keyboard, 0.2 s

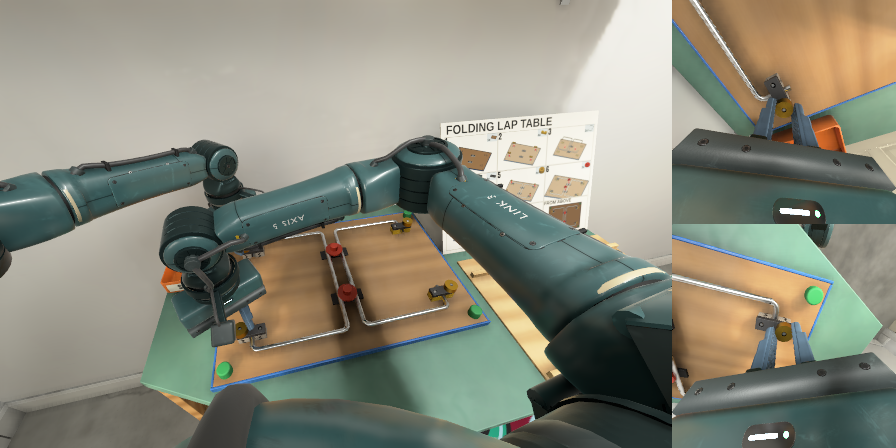R -164 419 212, 1 100 -1, -77 0 -64, 22. L -209 419 407, 1 100 0, -44 0 -90, 23. Base. Head -19 41. Camera 470, 0 66 75, 100 0 0

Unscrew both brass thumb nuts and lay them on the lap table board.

R> s1 k1 q24 x22 L> q23 x23
